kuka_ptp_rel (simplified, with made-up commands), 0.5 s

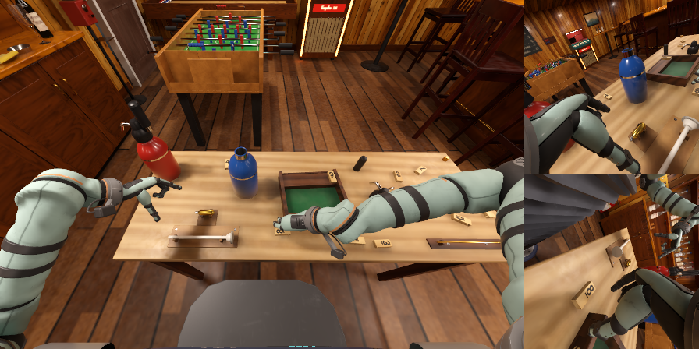R joints 73 61 -99 136 28 -45 36, 341 -78 59, 42 0 -91, -1 100 -1, 42, tips 12 2 105, 12 76 105, 5 37 62. L joints 2 46 12 133 100 -96 50, 365 257 153, -13 -40 -91, -96 29 0, 61, tips 13 11 103, 13 -89 104, 5 -37 62. Torso joints 244. Base. Head 0 46. Camera 137 1 581, 60 0 -80, 0 -100 0

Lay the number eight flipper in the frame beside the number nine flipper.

R: PTP_REL {A1 -0.91, A2 -2.47, A3 -1.47, A4 -0.77, A5 -3.34, A6 -1.35, A7 2.51}
R: GRIP(41.9)
L: PTP_REL {A1 0.00, A2 0.03, A3 0.04, A4 0.01, A5 0.05, A6 0.00, A7 0.01}
L: GRIP(60.4)
